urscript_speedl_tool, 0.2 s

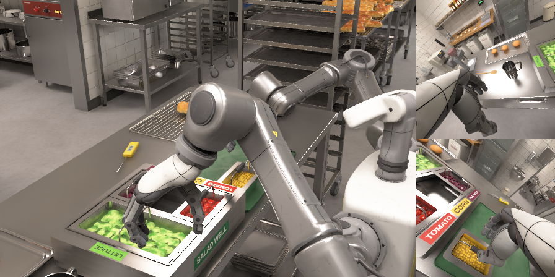R 84 733 1437, 10 99 -6, -87 12 47, 35, tips 14 25 134, 25 76 135, 6 76 135, -12 78 132. L -71 498 684, 12 99 0, 99 -12 2, 75, tips 11 -6 134, 25 -96 136, 6 -97 136, -11 -97 132. Base. Camera 921, -1 44 90, 100 2 0

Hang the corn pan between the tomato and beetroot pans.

speedl(in_tool([-0.085, 0.017, 0.129, 0.00, 0.00, 0.00]), a=5) # right
rq_move(169) # right
set_thumb([0.000, 0.000, 0.000]) # right
set_index([0.000, 0.000, 0.000]) # right
set_middle([0.000, 0.000, 0.000]) # right
set_ring([0.000, -0.009, 0.000]) # right
speedl(in_tool([0.002, 0.001, -0.001, 0.00, 0.00, 0.00]), a=5) # left
rq_move(71) # left
set_thumb([0.000, 0.000, 0.000]) # left
set_index([0.000, 0.000, 0.000]) # left
set_middle([0.000, 0.000, 0.000]) # left
set_ring([0.000, 0.000, 0.000]) # left
set_base([0.000, 0.000, 0.00])
